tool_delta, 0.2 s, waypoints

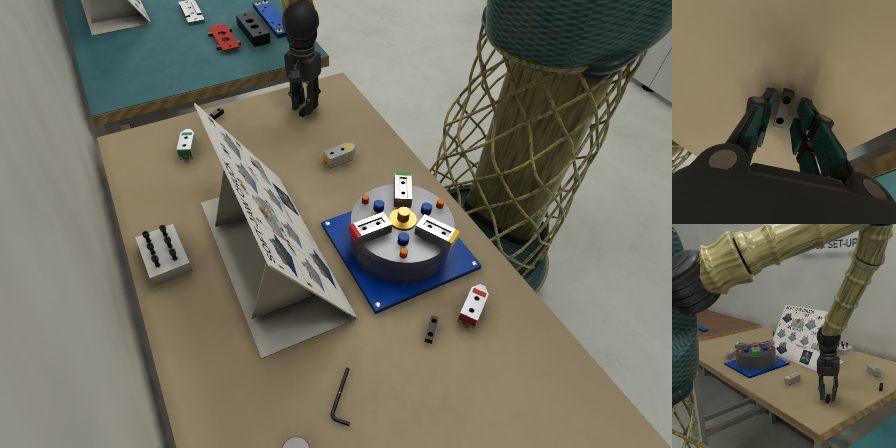R -78 802 1119, 1 100 0, -88 1 48, 30. Base. Camera 832, 1 76 65, 100 -1 0

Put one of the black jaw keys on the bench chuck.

R500499504500500500500 B500500500
